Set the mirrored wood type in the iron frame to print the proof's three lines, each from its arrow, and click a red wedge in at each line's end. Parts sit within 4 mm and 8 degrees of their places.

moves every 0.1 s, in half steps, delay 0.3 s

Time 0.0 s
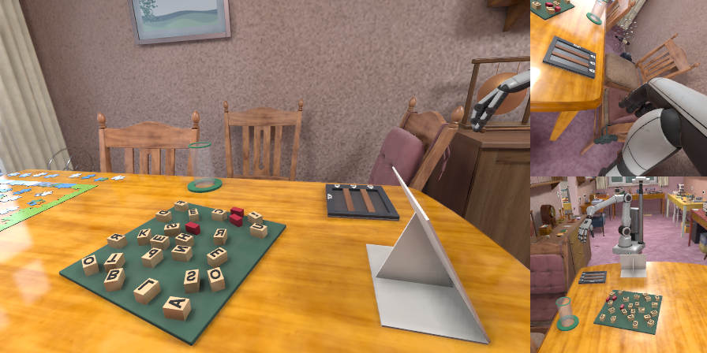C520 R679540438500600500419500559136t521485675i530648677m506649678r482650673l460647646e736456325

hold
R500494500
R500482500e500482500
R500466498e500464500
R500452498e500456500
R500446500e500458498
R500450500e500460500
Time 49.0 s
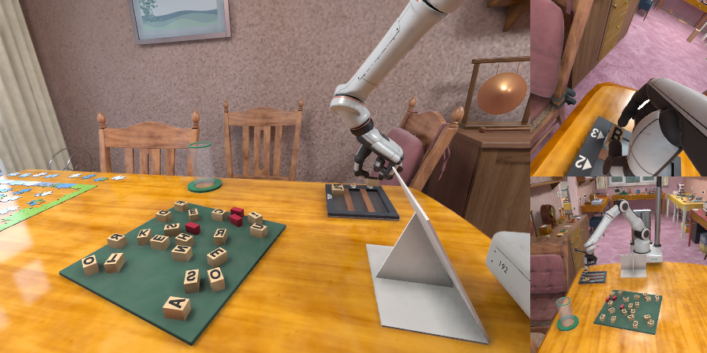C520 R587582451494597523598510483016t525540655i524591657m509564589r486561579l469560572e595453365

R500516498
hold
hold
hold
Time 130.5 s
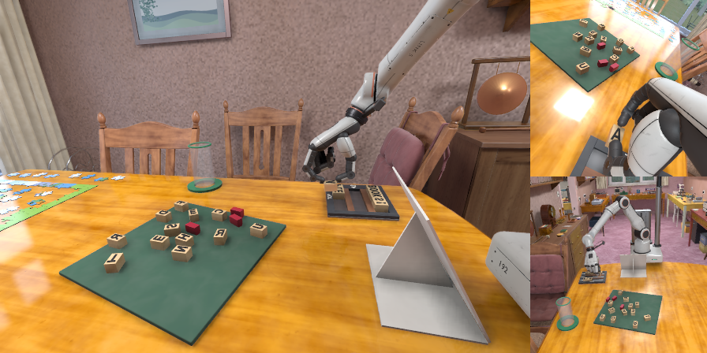C520 R549574430504598479402508517016t524540655i525591657m509564589r486560580l469559572e606450365

R505534503
R500520500
R499508498
hold
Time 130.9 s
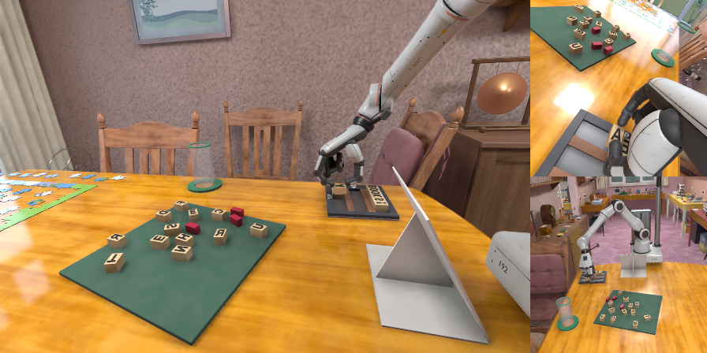C520 R556584437505598479402509517016t524540655i525591657m509564589r486560580l469559572e607455372

hold
R500498498
hold
hold
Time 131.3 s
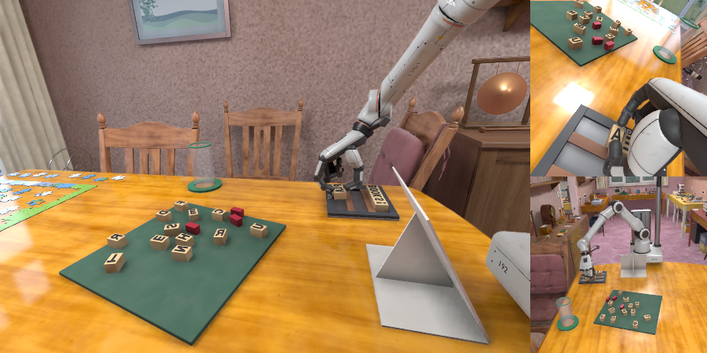C520 R556586437505598479402509517016t524540655i525591657m509564589r486560580l469559572e606456373

hold
R499498496
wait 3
R502500500498502500500
R501504502496506501500
R503508505494506501500
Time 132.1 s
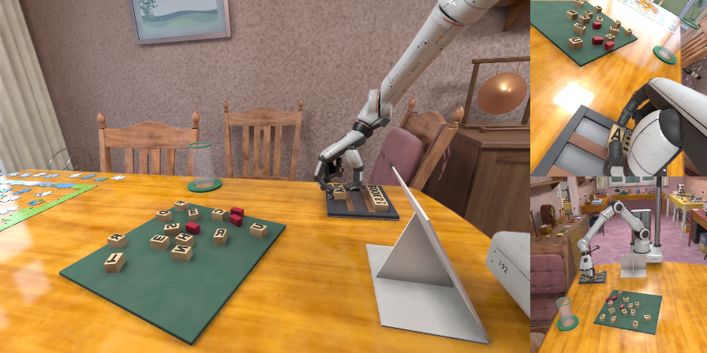C520 R555586437505598479402509517016t524540655i525591657m509564589r486560580l469559572e606456372

R501506504494504501500
R498502501498502501500
R498502500501500504500
R502506499504500509500
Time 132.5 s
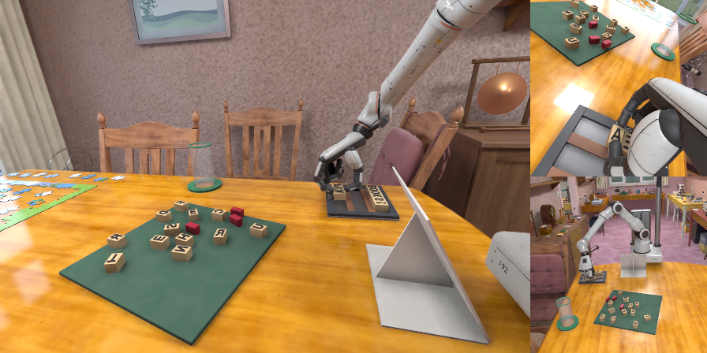C520 R556587438504597475403510520016t524540655i525591657m509564589r486560580l469559572e606458375

R504508499504502511500
R504510499502500511500
R504506499500500508500
hold
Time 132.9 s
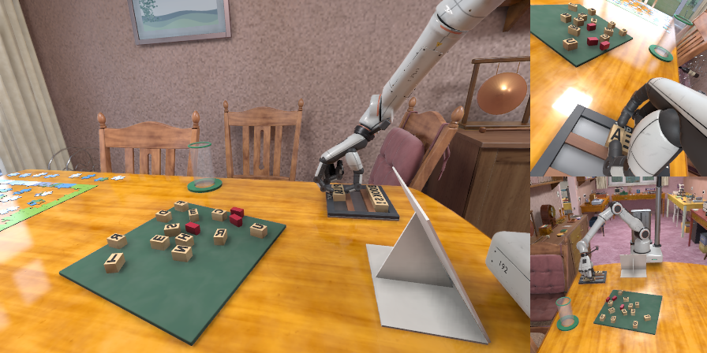C520 R555588438499597476402504521016t524540655i525591657m509564589r486560580l469559572e608458376

hold
R500500498
hold
hold
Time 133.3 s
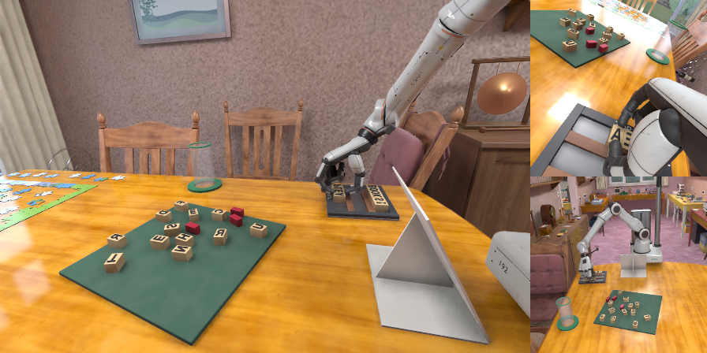C520 R556589438495597476402500521016t524540655i525591657m509564589r486560580l469559572e609459377

Rt501512495i501488495r500501499
Rt500504499i500496499
Rt500499500i500501500r500499500
Rr500499500
Rt500497500i500503500
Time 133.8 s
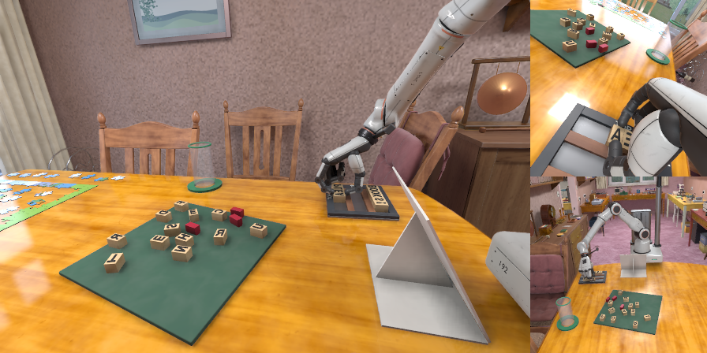C520 R556589438495597476402500521016t524540655i525591657m509564589r486561579l469559572e609459377

R501496496i500503500
R499486496t500499500i500503500m500499502r500500502l500499502
R497474497m500499508r500499505
R485462492500498500500i499501500m500497511l500499506
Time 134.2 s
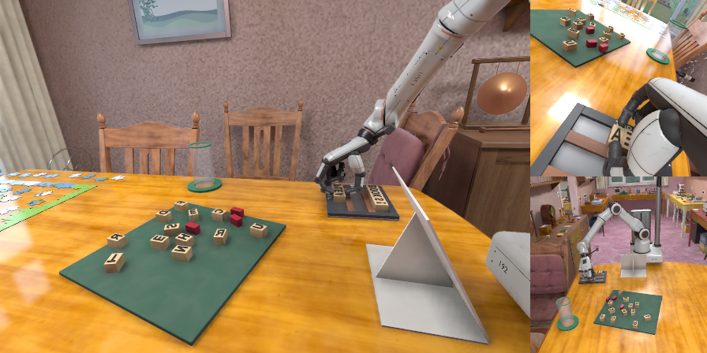C520 R556589438495597476402501521020t524537655i525593657m509564589r486560580l469559572e609459377

R468456486500496500500t500501500m500498510r500498509l502496506
R439462478502494499500m500500507l501498507
R415472470502492499500m500501505r499499506l501499505
R394484461502490500500l500501504
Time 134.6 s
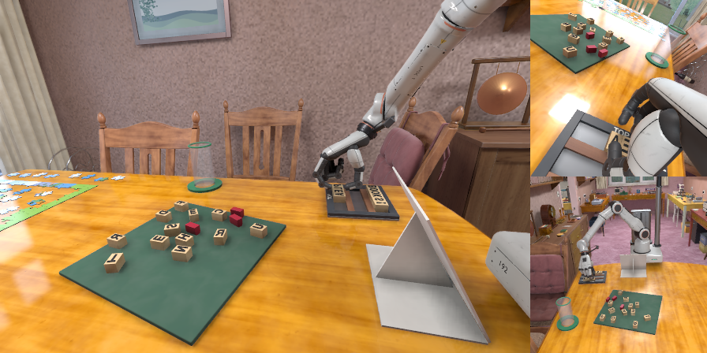C520 R552582437496597477402500520019t524538655i524595657m509561600r486558586l469557578e608456373

R385492457502488500500r500500503l500500503
R379496455502488500500
R377496455501488502500
R379496457503488503500
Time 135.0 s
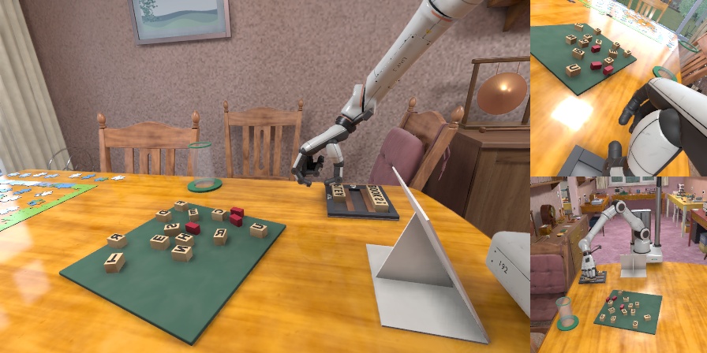C520 R531579430499597478401501512019t524538655i524595657m509562605r486557593l469556584e598455369

R380496458503490503500l501500500
R379496455503490503500
R381498456503488503500
R379496457503488505500
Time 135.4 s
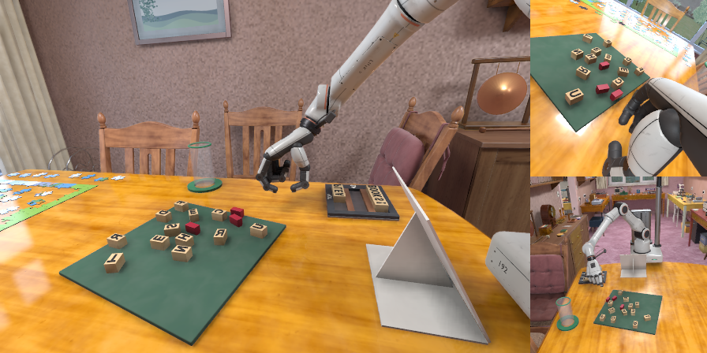C520 R504578420501598479400502503019t524538655i524595657m509562605r486557594l469556585e586459367

R380498458501490504500
R380498458501490504500
R379498455503490505500
R380498458503490503500
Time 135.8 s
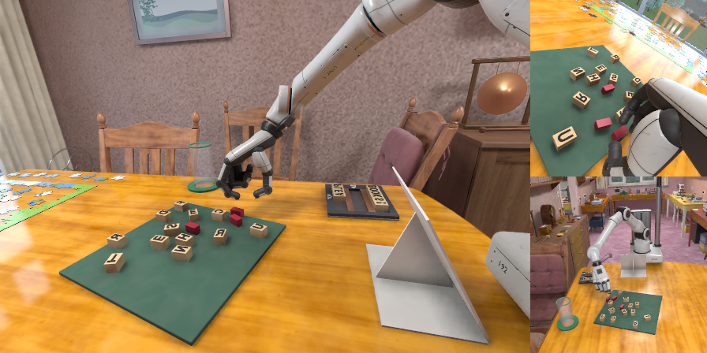C520 R478578411503598480400501494019t524538655i524595657m509562605r486557594l470556585e573467365

R384500459503490503500
R392508462503490505500
R405518466503490505500
R434528476501494504500
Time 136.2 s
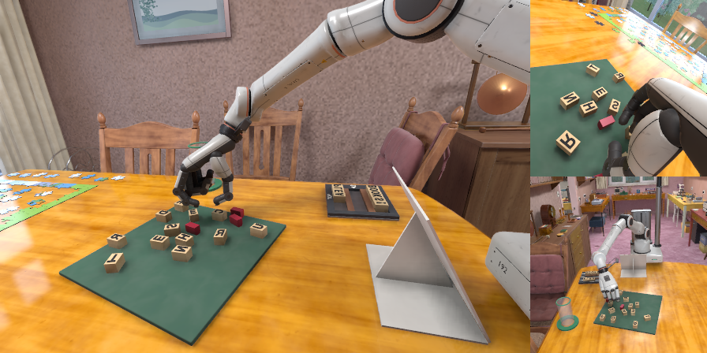C520 R449578400504598482401502485019t524538655i524595657m509562605r486557594l470556585e559481363

R458530486
R481526495501500504500
R494518499
R502508500500500502500
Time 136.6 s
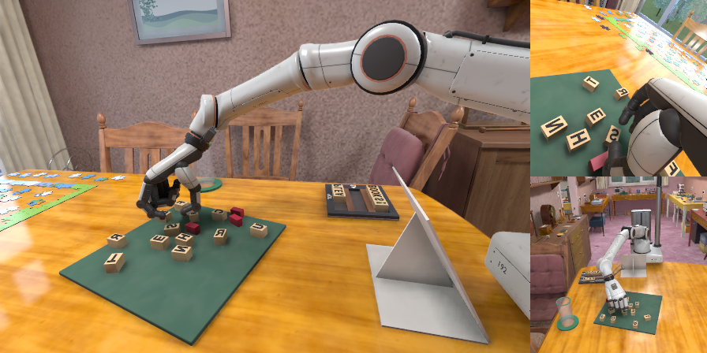C520 R436584396504598483402501480019t524538655i524595657m509562605r486557594l470556585e550499363

hold
R501498502
hold
hold
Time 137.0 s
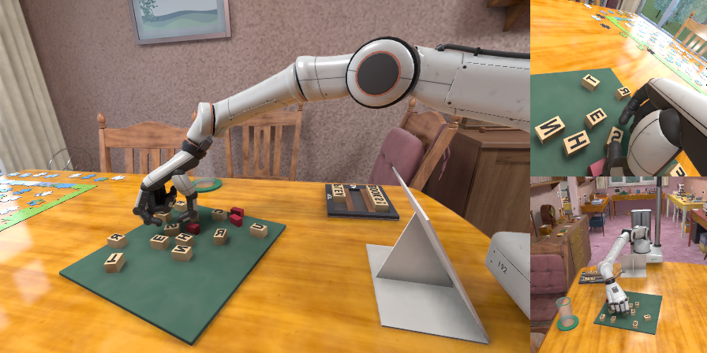C520 R436586396503599483402500480019t524538655i524595657m509562605r486557594l470556585e550501363

R502498499
hold
R502500499
R500506498
R500510498
R500510498
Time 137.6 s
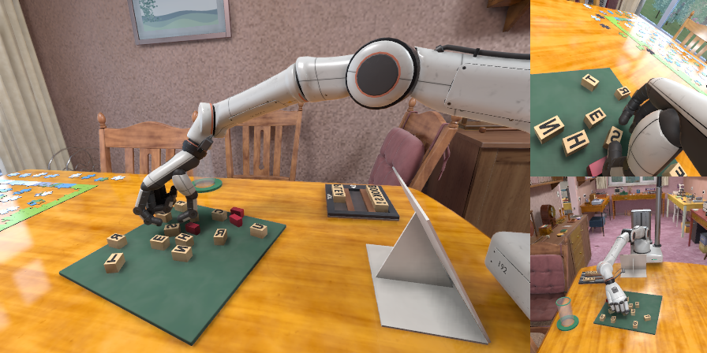C520 R436586396503599483402500480019t524538655i524595657m509562605r486557594l470556585e550501363

R502506499
hold
hold
R502502499t499499501
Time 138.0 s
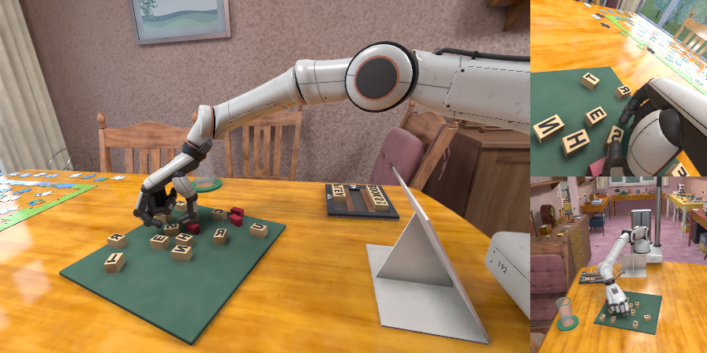C520 R436588396503599483402500480018t524539654i524595657m509562605r486557594l470556585e549502363

R503498497
R505498497
Rt500498501
R504502499t500498501
R502506499
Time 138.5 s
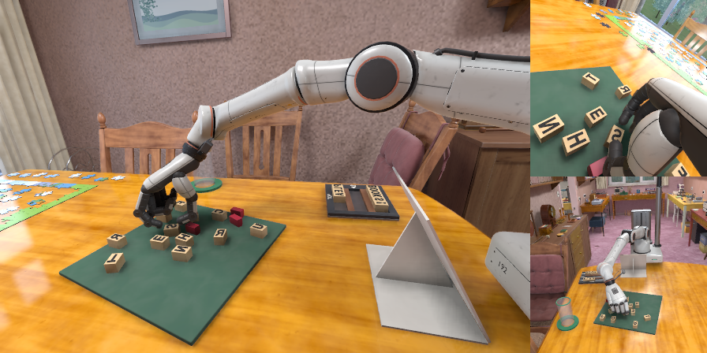C520 R436587396503599483402500480018t524539654i524595657m509562605r486557594l470556585e549502363

hold
R502506499
hold
hold
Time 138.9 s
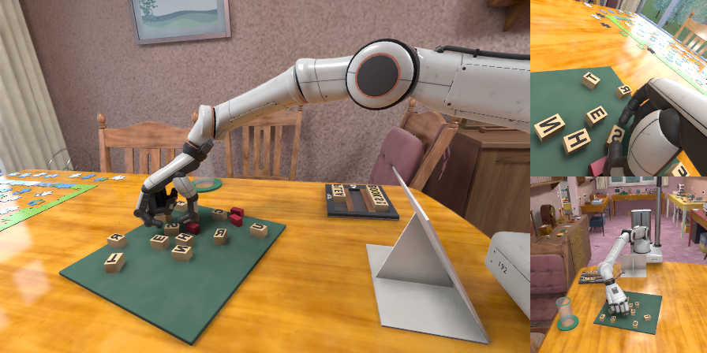C520 R436588396503599483402500480019t524539654i524595657m509562605r486557594l470556585e549502363

R502502499
R504498499
Rt500498502
hold
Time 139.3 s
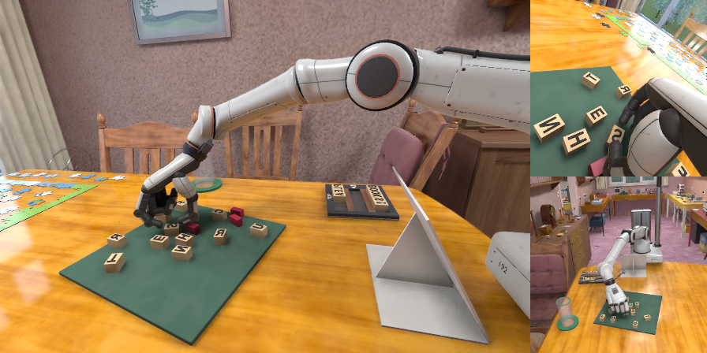C520 R436588396503599483402500480019t524539654i524595657m509562605r486557594l470556585e549502363

R504502499
R504506499
R502506499
Rt500500501
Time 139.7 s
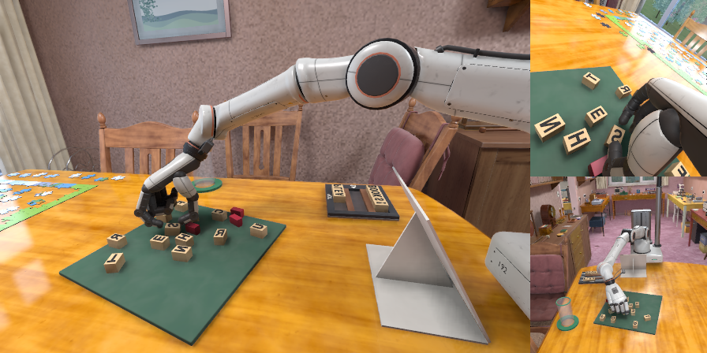C520 R436587396503599483402500480020t524537655i524595657m509562605r486557594l470556585e550501363

hold
Rt499500501
Rt499500501
R502506499
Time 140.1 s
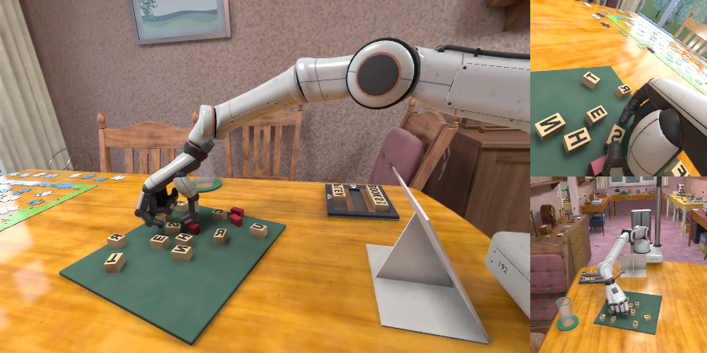C520 R436587396503599483402500480019t524538655i524595657m509562605r486557594l470556585e550501363

hold
hold
Rt499499501
Rt499501501i500497500
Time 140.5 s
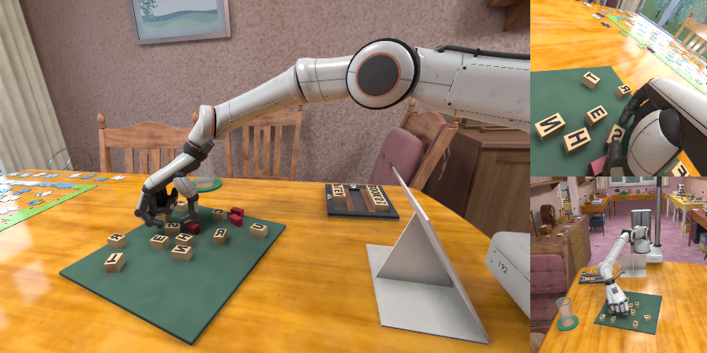C520 R436587396503599483402500480018t524539654i524595657m509562605r486557594l470556585e550501363

Rt500504500i501495500
Ri501495500
Ri500496500
Rt500501501i500500499
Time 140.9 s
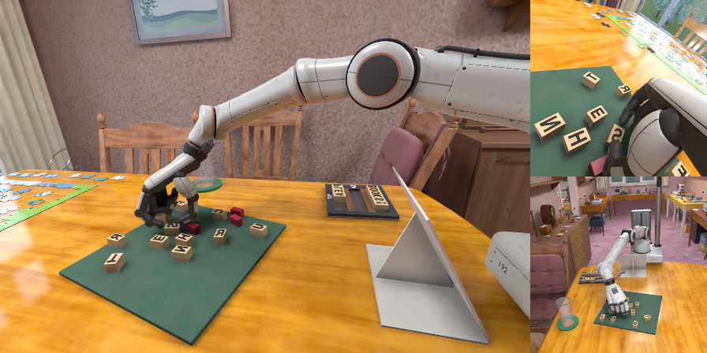C520 R436588396503599483402500480016t524540654i524594657m509562605r486557594l470556585e550501363

Rt500501501
R502502499t500498501i501497499
R502492499t500504499i501490497m500500497r500500497l500500497
R502478499t501509496i502485494m500499495r500500496
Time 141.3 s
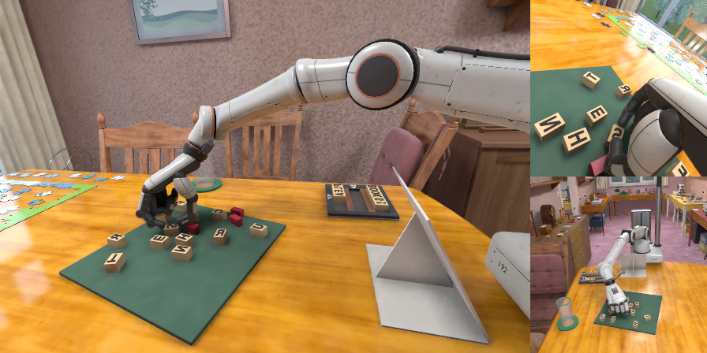C520 R436588396503599483402500480011t525544653i525592657m509562605r486557594l470556585e550501363

R506456501500504502500t501513495i502486494r500500496l501501496
R510442511500508502500t499497502i499506503m500500503r500500503l500500502
R520444527500520500500t499492505m500500503r500500503
R519470525500518498500m500500503
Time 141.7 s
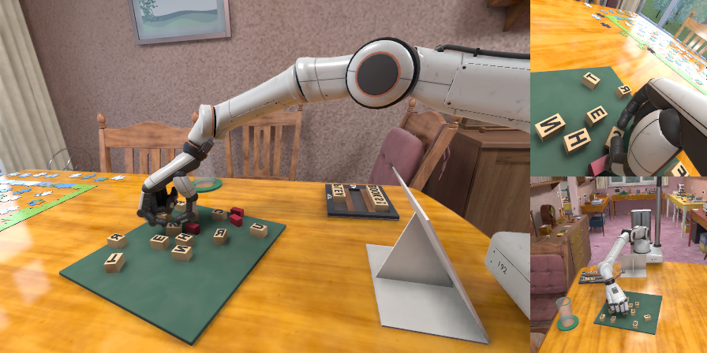C520 R436584396503599483402500481000t526553650i527578651m509561601r486557590l470556581e550498363

Rm499501502r500500501
hold
hold
hold
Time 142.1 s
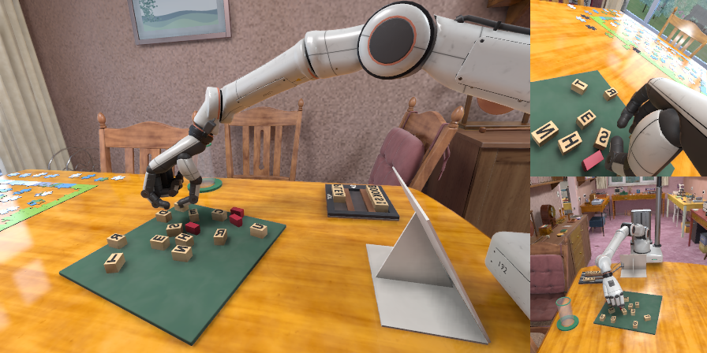C520 R439576401501598483400500491008t524545655i525588656m509561604r486557593l469556584e554490362

R502490499500506500500t500498500i500502500
R503482497500514500500
R503476495500530500500i499501500
R503478495500544500500
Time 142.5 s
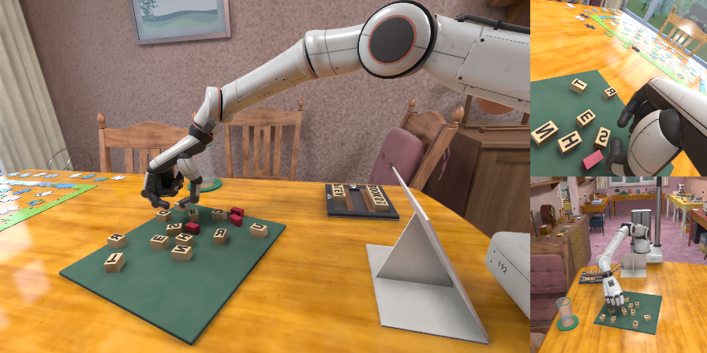C520 R439577400501599483400500492009t524545655i525589656m508562605r486557594l469556584e554489362

R503484495502548500500
R501492494502544500500
R501498494502540500500
R501502494502538499500
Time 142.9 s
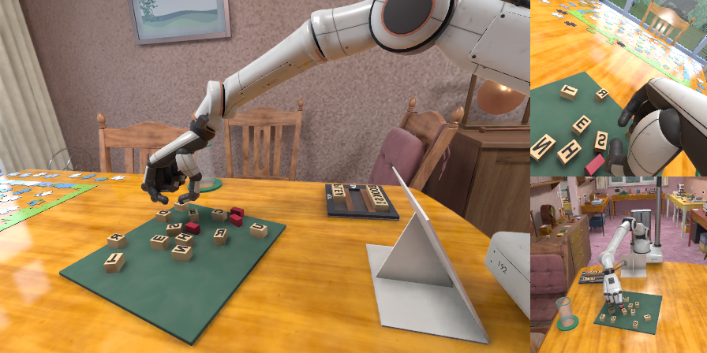C520 R439572400496598482402500521012t524543655i525591657m508562606r486557594l469556584e557476356

R501504494502532499500
R501506494502528500500
R503506497502526500500
R501506496500526498500
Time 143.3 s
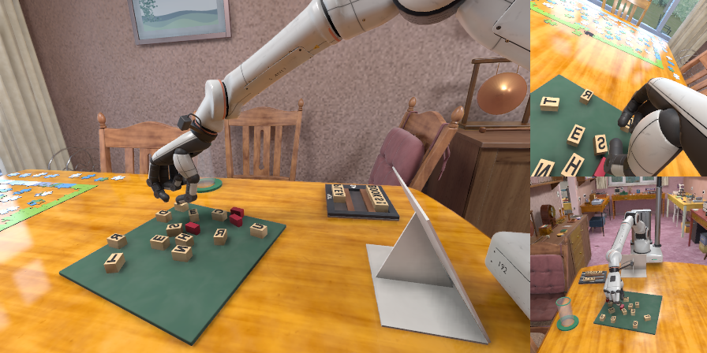C520 R439573399492598484412500548012t524543655i525591657m508562606r486557594l469556584e559470351

R501506496500524498500
R501508496502522499500
R503508497502522500500
R503508497502524500500
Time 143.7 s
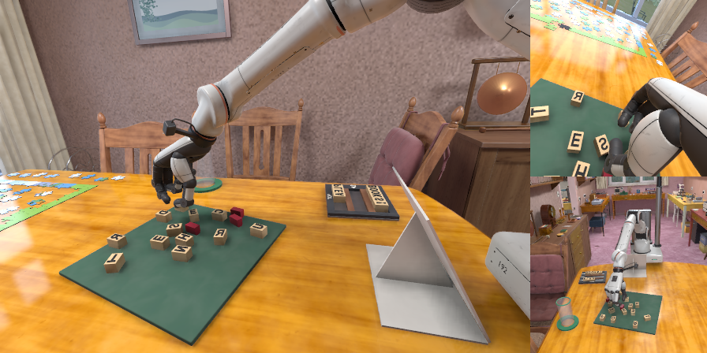C520 R439574398489598485422500562012t524543655i525591657m508562606r486557594l469556584e558468348

R501506496500526498500
R499508494500526498500
R501510496500530498500
R501514494502534500500
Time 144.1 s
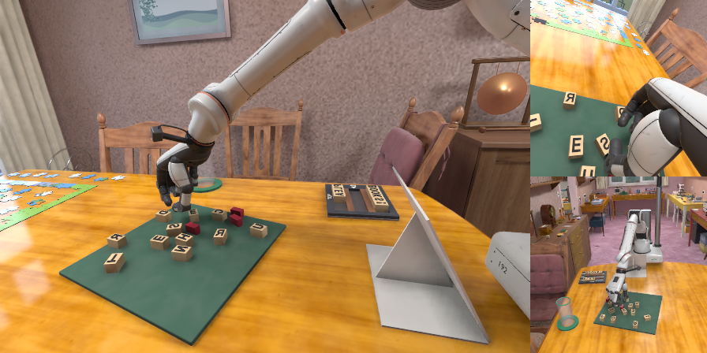C520 R439576398486598488434500575012t524543655i525591657m508562606r486557594l469556584e557468345

R501518494502542500500
R502524492500548498500
R501524494502546499500
R501522494502536499500
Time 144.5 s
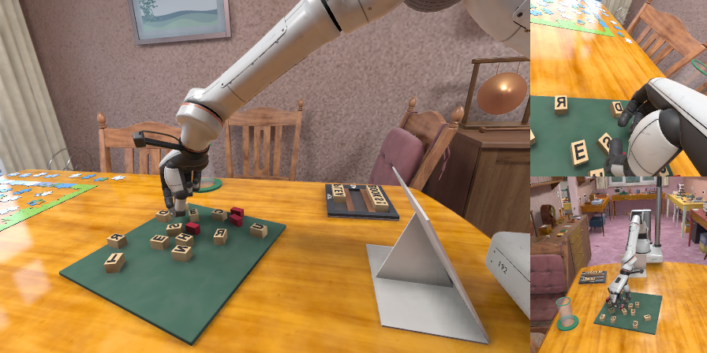C520 R438579397484598491453500588012t524543655i525591657m508562606r486557594l469556584e554470341

R501520496500520498500
R502518499500508498500
R504510501
hold
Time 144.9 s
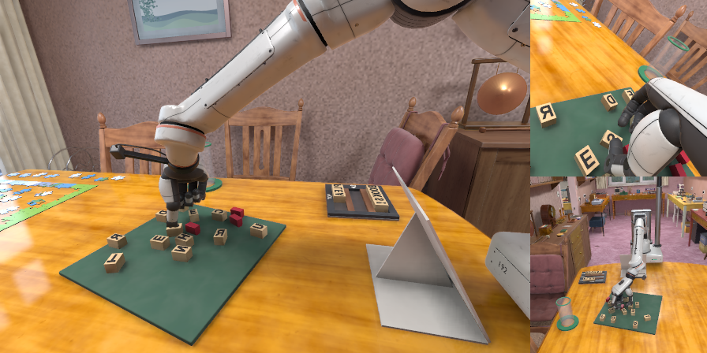C520 R438584396482598497482500598012t524543655i525591657m508562606r486557594l469556584e549476338

hold
hold
hold
hold
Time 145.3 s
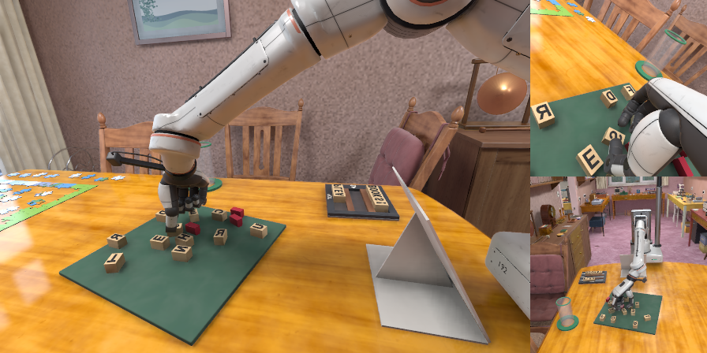C520 R438586396483598497483500599012t524543655i525591657m508562606r486557594l469556584e548477338

hold
R504498501
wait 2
R502498500
hold
R502502499
R500506498
R501510496498500500500
R502508499
R502506500
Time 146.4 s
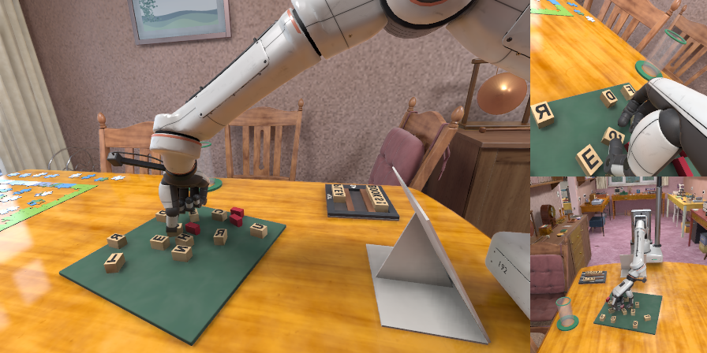C520 R438587396483599497483500599012t524543655i525591657m508562606r486557594l469556584e548478338

R502502500
hold
hold
Rt500504500i500497500
